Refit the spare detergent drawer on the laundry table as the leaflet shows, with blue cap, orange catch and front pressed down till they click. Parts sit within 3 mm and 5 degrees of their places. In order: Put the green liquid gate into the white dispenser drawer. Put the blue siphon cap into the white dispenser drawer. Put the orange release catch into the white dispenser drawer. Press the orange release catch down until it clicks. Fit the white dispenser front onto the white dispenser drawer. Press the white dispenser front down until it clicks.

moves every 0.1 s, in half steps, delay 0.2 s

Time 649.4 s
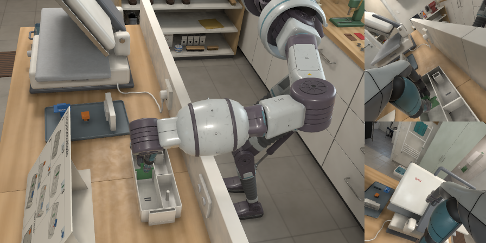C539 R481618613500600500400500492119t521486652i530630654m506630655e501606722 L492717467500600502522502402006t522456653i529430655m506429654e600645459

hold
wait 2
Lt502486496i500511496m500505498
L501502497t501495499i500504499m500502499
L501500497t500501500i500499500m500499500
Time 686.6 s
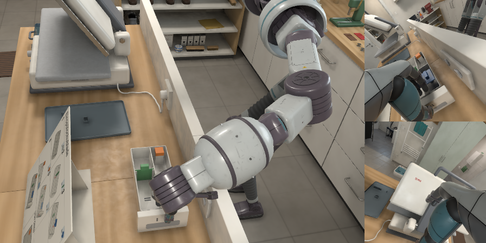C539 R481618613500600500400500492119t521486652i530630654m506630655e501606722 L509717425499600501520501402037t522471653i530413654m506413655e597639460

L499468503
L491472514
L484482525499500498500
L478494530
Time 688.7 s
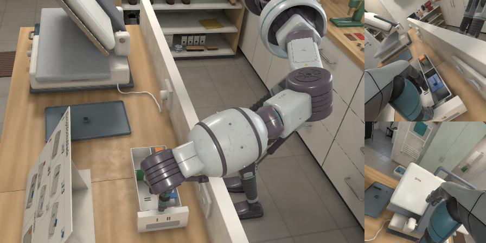C539 R480618613500600500400500492119t521486652i530630654m506630655e501606722 L504712432500600499520499402048t521476653i530408654m506407655e597637460

L508438430500468500500t501508500i500489500m500489500
L507444424500466500500t501508500i500489500m500489500
L504450427500466500500t500510500i500489500m500489500
L504464444499474498500t500511500i500489500m500489500
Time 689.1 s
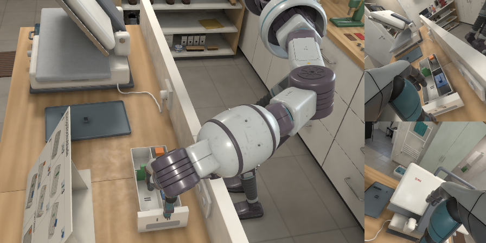C539 R481617613500600500400500492119t521486652i530630654m506630655e501606722 L505699420500600501538501408078t521492654i530394655m506393655e597635460

L504476464497484499500t500511500i500490500m500490500
L500488484
hold
hold
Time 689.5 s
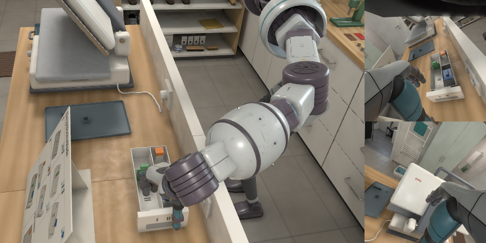C539 R480618613500600500400500492119t521486652i530630654m506630655e501606722 L506691407500600501555501417106t521505654i530379655m506379655e593633461

hold
hold
hold
hold
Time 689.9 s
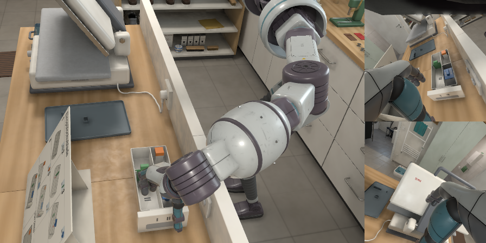C539 R481618613500600500400500492119t521486652i530630654m506630655e501606722 L506690407500600500556500417112t521508653i530376655m506376655e593632461

hold
hold
hold
hold
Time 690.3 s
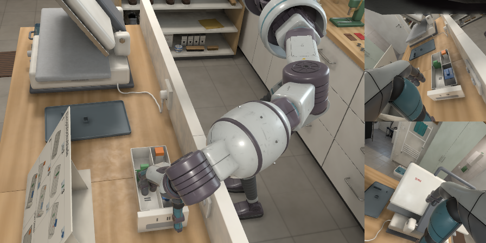C539 R481618613500600500400500492119t521486652i530630654m506630655e501606722 L506690407500600500556500417111t521508653i530376655m506376655e593632461

hold
hold
hold
hold
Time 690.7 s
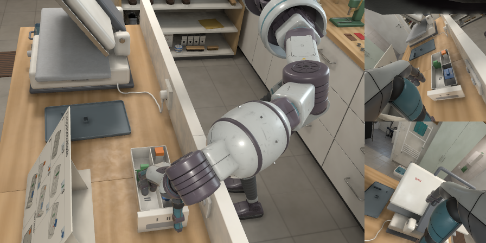C539 R481618613500600500400500492119t521486652i530630654m506630655e501606722 L506690407500600500556500417111t521508653i530376655m506376655e593632461

done
